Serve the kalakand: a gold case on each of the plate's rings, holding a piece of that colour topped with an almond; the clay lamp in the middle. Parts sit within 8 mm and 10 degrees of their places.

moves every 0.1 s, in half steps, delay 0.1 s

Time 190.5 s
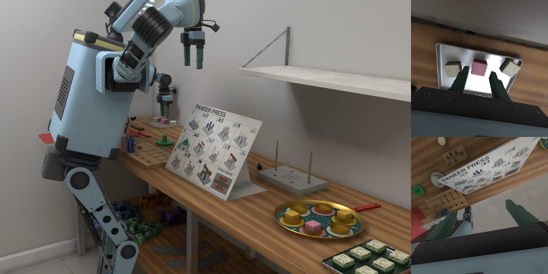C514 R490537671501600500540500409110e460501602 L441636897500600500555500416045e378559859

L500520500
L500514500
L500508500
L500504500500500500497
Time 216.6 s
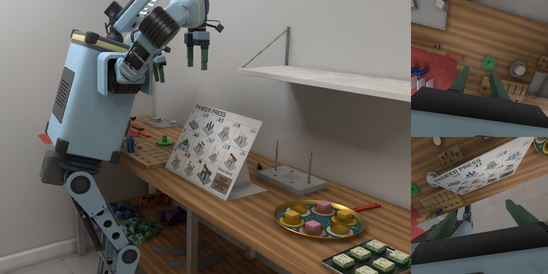C514 R494537663501600500543500410110e466501593 L446574811515598510555500417045e376539848

L511566592500510500500
L512568594500512500500
L511570596500512500500
L512570594501512498500
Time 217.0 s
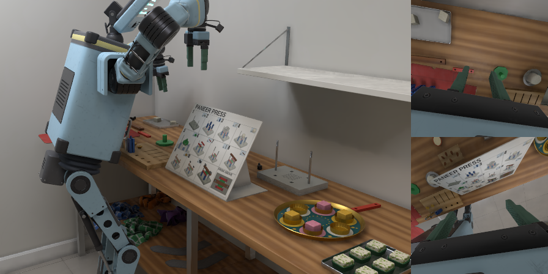C514 R494537663501600500543500410110e466501593 L448589832515599508548500412045e366546848

L514570595501512498500
L513570597500510500500
L513570597500510500500e502508501
L513570597501512498500
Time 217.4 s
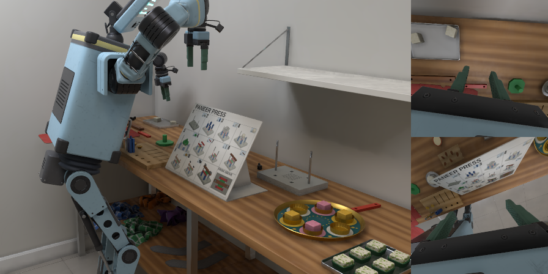C514 R494537663501600500543500410110e466501593 L450605853515599506540500408045e364550848

L514566595501512498500
L514570593501512498500
L515572591501510498500
L513574584501510498500
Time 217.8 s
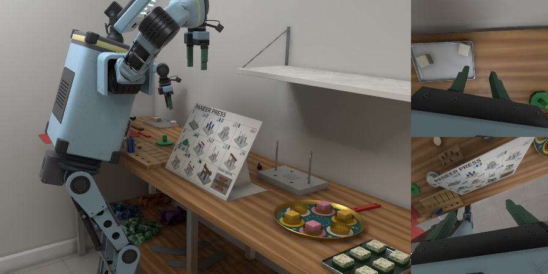C514 R494537663501600500543500410110e466501593 L452623876516599505531500405045e370554848

L512568569501508498500
L509554543500504500500
L508536520500502500500
L504516506
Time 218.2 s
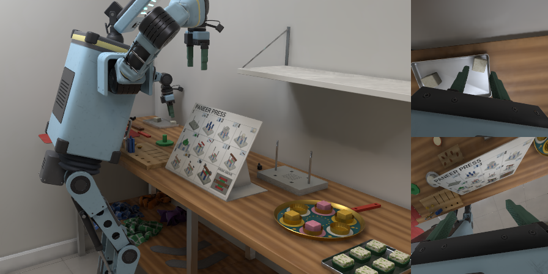C514 R494537663501600500543500410110e466501593 L453633884516599504527500404045e378559848

L502504501
hold
hold
L507510498
L511518499500498500500
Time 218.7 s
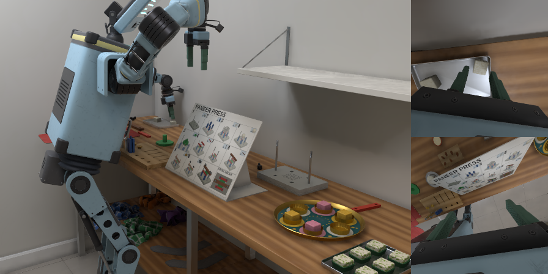C514 R494537663501600500543500410110e466501593 L453634885517599505527500404045e378559847

L511524499
L506526500
L502522501
L500514500
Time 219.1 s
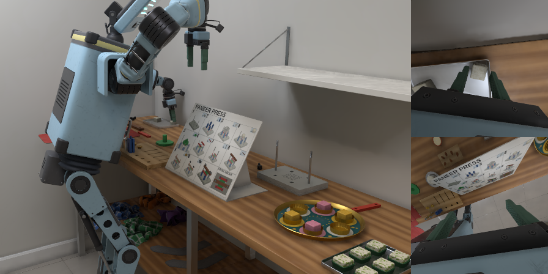C514 R494537663501600500543500410110e466501593 L455639884516599505528500404045e381562847

L501508498
L500506500501500498497
L500502500501500498496
L500500500500500500500
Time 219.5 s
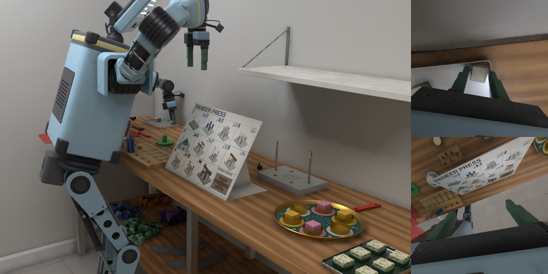C514 R494537663501600500543500410110e466501593 L455641884517598505528500404041e381562847

L500500500500500500497
L500500500
L500500500500500500497
hold
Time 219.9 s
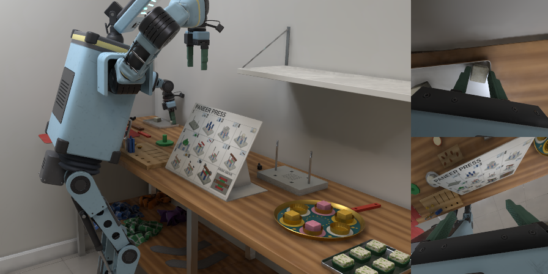C514 R494537663501600500543500410110e466501593 L455641884517598505528500404035e381562847

L500500500500500500497
hold
hold
L500496500
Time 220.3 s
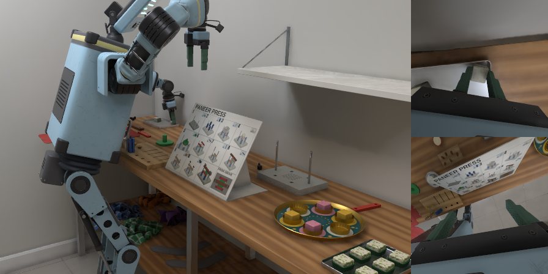C514 R494537663501600500543500410110e466501593 L455641884517598505528500404033e381562847

L500484500
L499466497e492480504
L498440480500496500500e477468505
L497418457500492500500
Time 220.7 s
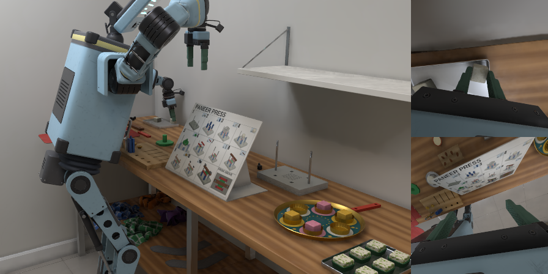C514 R494537663501600500543500410110e466501593 L455633883517598505529500404033e378558848

L495416431499486502500
L493422410499482502500
L492430399500480500500
L494432395500478500500
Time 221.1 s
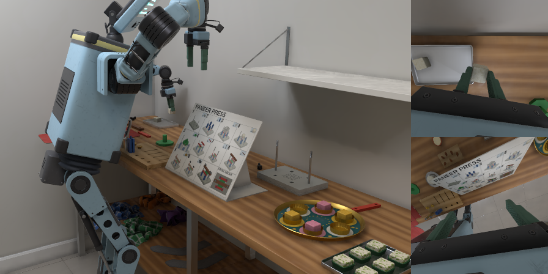C514 R494537663501600500543500410110e466501593 L454616864516598508541500409033e369552848

L494436395499478502500
L494436395499480502500
L494436395499480502500e510478501
L494434393500478500500
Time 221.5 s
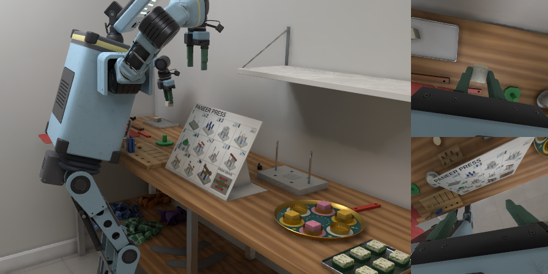C514 R494537663501600500543500410110e466501593 L453599839515598511557501418033e368549848

L494434393500478500500
L494438395497480501500
L496436396497480501500
L496436396499478502500
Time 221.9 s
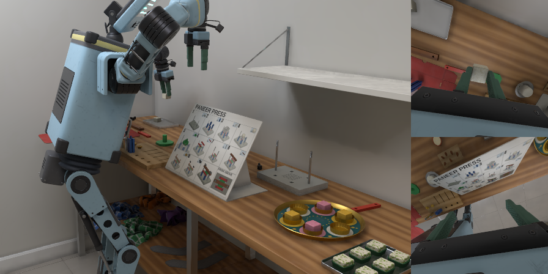C514 R494537663501600500543500410110e466501593 L452587818513598512568500427033e377544848

L494436393500478500500e577458489
L494436393500480500500e581450484
L496440402497480501500e584450474
L495444410497482501500e576440467
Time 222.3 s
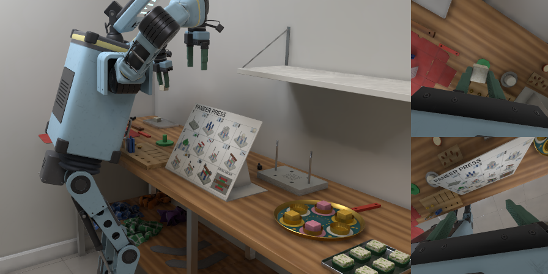C514 R494538663501600500543500410110e466501593 L451573795511598514579500439033e395534845

L498460434500488500500e549440472
L499476458500492500500e529460480
L500488481e513486492
Le503498499
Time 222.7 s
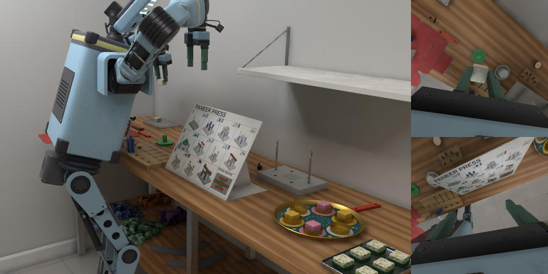C514 R494537663501600500543500410110e466501593 L450566785510598515583500444033e402525840

L500502500
hold
hold
hold
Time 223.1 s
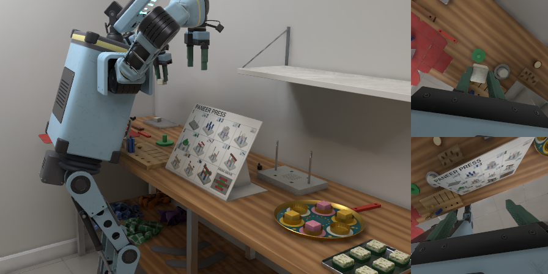C514 R494537663501600500543500410110e466501593 L450567785510598515583500444033e402525840

hold
B500499500
B500497499
B500494498
B501492498
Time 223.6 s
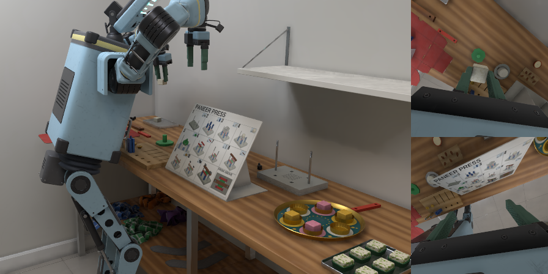C514 R494537663501600500543500410110e467501592 L451567784510598515583500444033e403526839

B501491498
B500490497
B500488497
B501486497
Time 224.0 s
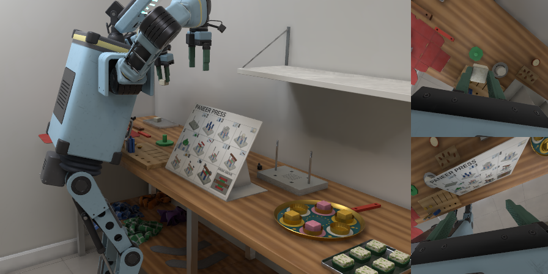C514 R496537658501600500542500409110e468501587 L454567780510598515582500443033e407526835

B501484496
B501482495
B501480495
B501479495
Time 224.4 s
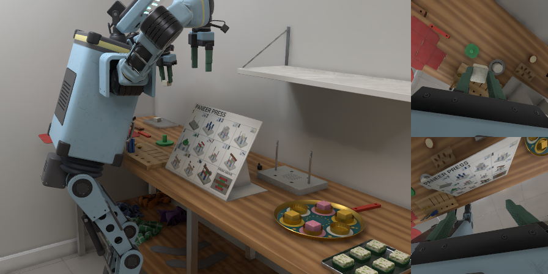C514 R499537650501600500541500409110e470501579 L458567773510598515582500442033e412526828

B501478494
B501476493
B501475493
B501474493
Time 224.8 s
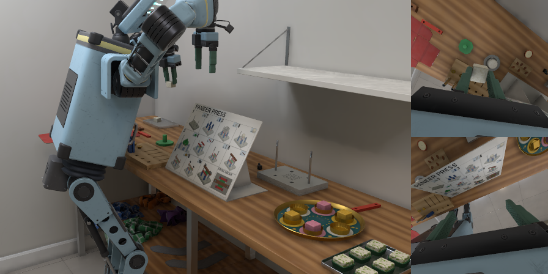C514 R503537639501600500540500408110e472501568 L464567763511598514581500441033e420526818

B501472493
B501470493
B501470492
B501469492
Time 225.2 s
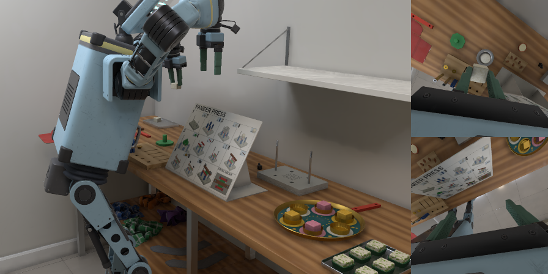C514 R508537624501600500537500407110e475501555 L472567748511598514579500439033e428526806

B502467491
B502466491
B501465491
B501464491
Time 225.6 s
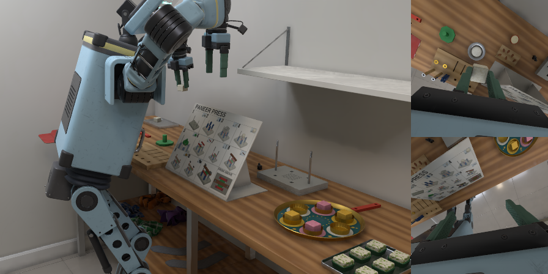C514 R512537610501600500535500406110e478501540 L480567735511598514577500437033e438526792

B502464491
B502463490
B501462490
B501462490
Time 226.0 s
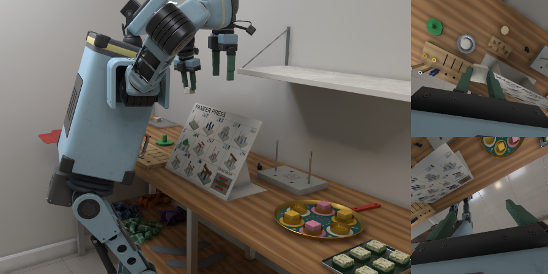C514 R517537592501600500532500405110e481501523 L488567718512598513576500435033e448526776

B502461490
B502460489
B501461490
B501461490
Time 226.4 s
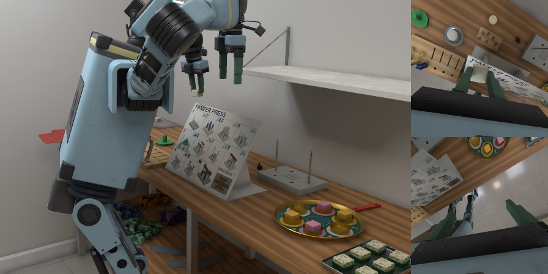C514 R521537572501600500529500404110e483501505 L497567699512598513573500432033e459526759

B502460489
B502459489
B502459490
B502460490
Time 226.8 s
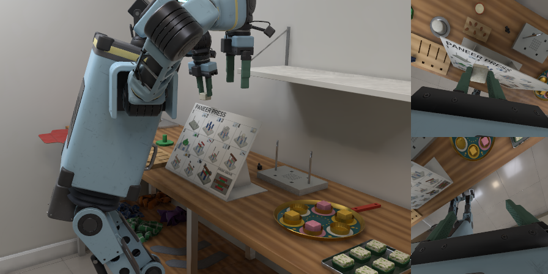C514 R525537552501600500526500403110e485501486 L505567680513598513571500430033e469526741

B501461489
B501461489
B501460490
B502460490
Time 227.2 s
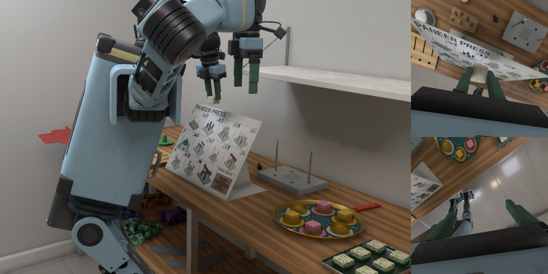C514 R528537533501600500523500403110e486501468 L512567661513598512569500428033e478526723

B502461490
B502462490
B501462490
B501463490
